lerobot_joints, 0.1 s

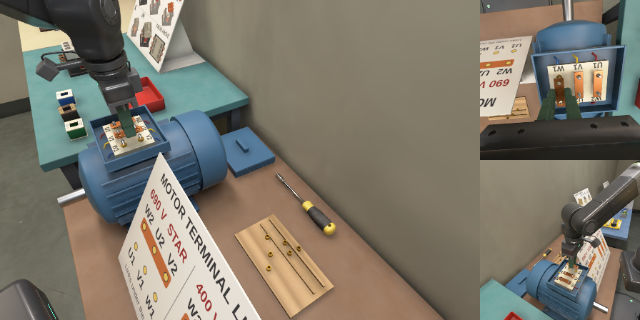R joints -36 28 97 0 56 51, 443 196 273, 0 0 -100, 26 97 0, 15. Torso joints 496. Base. Camera 270 -278 629, 52 49 -70, 69 -72 1
{"j1.pos": -35.8, "j2.pos": 27.5, "j3.pos": 96.7, "j4.pos": -0.1, "j5.pos": 55.5, "j6.pos": 50.9, "grip.pos": 14, "t1.pos": 496.3, "forward.pos": 0.0, "left.pos": 0.0, "turn_left.pos": 0.0}

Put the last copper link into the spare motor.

{"j1.pos": -35.8, "j2.pos": 28.1, "j3.pos": 97.2, "j4.pos": -0.1, "j5.pos": 54.6, "j6.pos": 50.7, "grip.pos": 0, "t1.pos": 496.3, "forward.pos": -0.1, "left.pos": 0.0, "turn_left.pos": 0.0}
